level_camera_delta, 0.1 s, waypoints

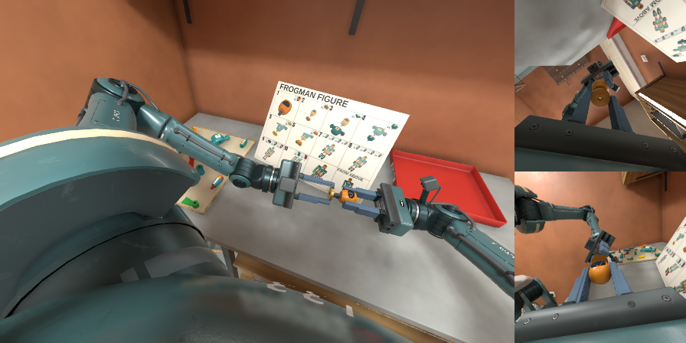R 215 371 295, -96 -8 26, 26 -1 97, 35. L 166 365 306, 97 7 -25, 22 -74 64, 32. Base. Head 47 44. Camera 527, 0 69 72, 100 0 0

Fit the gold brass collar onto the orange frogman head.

R501500500500500500465 L506501499500500500469 B500500500 E498499
